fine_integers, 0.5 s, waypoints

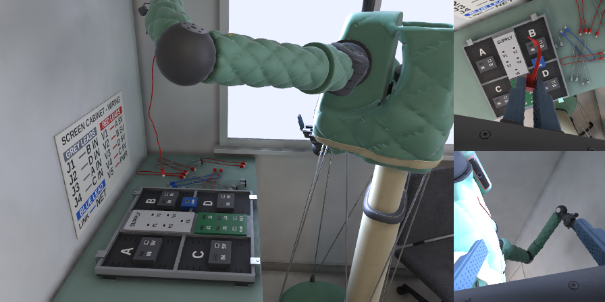R 244 -188 1178, 20 47 86, 98 -15 -14, 110. L 632 387 1493, 17 4 -98, -12 -99 -6, 11. Base. Camera -108 1272 1664, 44 -80 -41, -87 -48 1
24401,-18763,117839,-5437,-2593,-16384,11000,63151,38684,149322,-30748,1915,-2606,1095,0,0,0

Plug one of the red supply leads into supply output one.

24325,-18815,117796,-5423,-2570,-16386,11000,58607,51027,148322,-30864,-6604,-3141,0,-3,6,2
